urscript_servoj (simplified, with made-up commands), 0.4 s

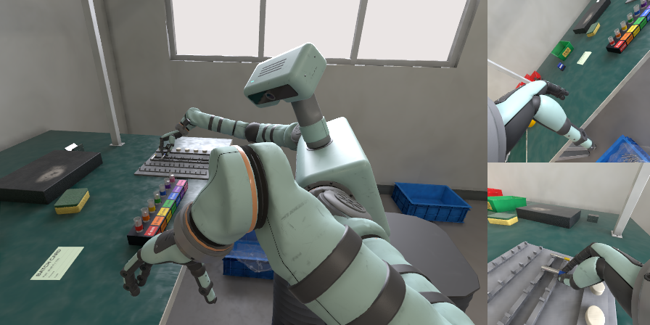R joints 76 60 -24 57 119 -75 28, 751 -307 24, -6 64 -77, 100 9 0, 0, tips 13 32 104, 14 48 105, 5 37 58. L joints -44 74 108 128 139 -103 53, 355 434 194, 0 0 -100, -100 0 0, 81, tips 13 10 103, 18 -89 104, 3 -90 105. Torso joints 48. Base. Camera 224 648 494, 17 -88 -44, -98 -19 1
right: servoj([1.3331, 1.0478, -0.4161, 1.0001, 2.0791, -1.3042, 0.4896])
right: rq_move(255)
right: set_thumb([0.013, 0.032, 0.104])
right: set_index([0.014, 0.048, 0.105])
right: set_middle([0.005, 0.037, 0.058])
left: servoj([-0.7701, 1.2882, 1.8794, 2.2383, 2.4319, -1.7987, 0.9250])
left: rq_move(0)
left: set_thumb([0.013, 0.010, 0.103])
left: set_index([0.018, -0.089, 0.104])
left: set_middle([0.003, -0.090, 0.105])
set_torso([0.048])
set_base([0.000, 0.000, 0.0000])

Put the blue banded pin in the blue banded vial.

right: servoj([1.3551, 1.1045, -0.4308, 1.1537, 2.0315, -1.3033, 0.5703])
right: rq_move(254)
right: set_thumb([0.014, 0.038, 0.102])
right: set_index([0.015, 0.042, 0.103])
right: set_middle([0.005, 0.037, 0.055])
left: servoj([-0.7696, 1.2865, 1.8795, 2.2386, 2.4327, -1.7990, 0.9240])
set_base([0.000, 0.000, -0.0003])
